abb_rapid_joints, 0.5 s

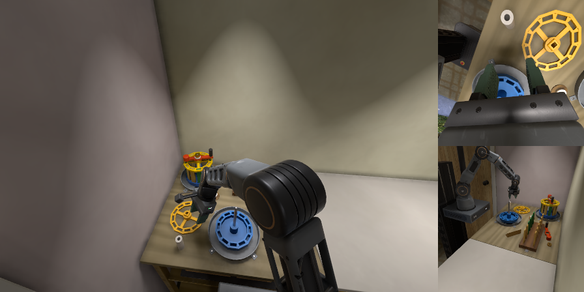R joints -35 26 109 29 51 67, 368 305 170, -25 29 -92, 77 63 -1, 48. Torso joints 545. Base. Camera 27 177 769, 80 10 -59, 12 -99 0
MoveAbsJ [-35.3,26.0,108.6,29.1,51.5,66.6], vmax, fine, tool0;
g_MoveTo 48.4;
Set_torso [544.9];
Set_base [0.0,0.0,0.0];

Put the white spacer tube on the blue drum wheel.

MoveAbsJ [-42.1,35.7,107.5,50.6,51.4,50.2], vmax, fine, tool0;
